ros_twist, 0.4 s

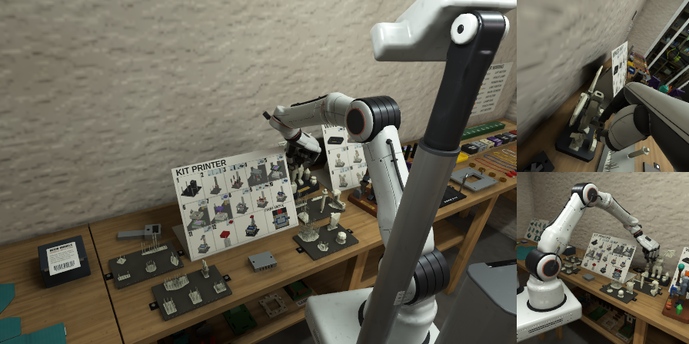R 768 31 147, 19 4 -98, 36 -93 3, 2, tips 18 51 176, 22 83 178, 10 64 89, -14 61 79, -31 59 72. Base. Camera -433 507 853, 83 -22 -51, -22 -97 6

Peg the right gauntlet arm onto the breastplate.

twist: {linear: {x: 0.004, y: 0.003, z: -0.009}, angular: {x: 0.02, y: -0.01, z: -0.02}}
gripper: {position: 0.000}
thumb: {thumb_x: 0.000, thumb_y: 0.000, thumb_z: 0.000}
index: {index_x: 0.000, index_y: 0.000, index_z: 0.000}
middle: {middle_x: 0.000, middle_y: 0.000, middle_z: 0.000}
ring: {ring_x: 0.000, ring_y: 0.000, ring_z: 0.000}
little: {little_x: 0.000, little_y: 0.000, little_z: 0.000}
cmd_vel: {linear: {x: 0.000, y: 0.000}, angular: {z: 0.000}}
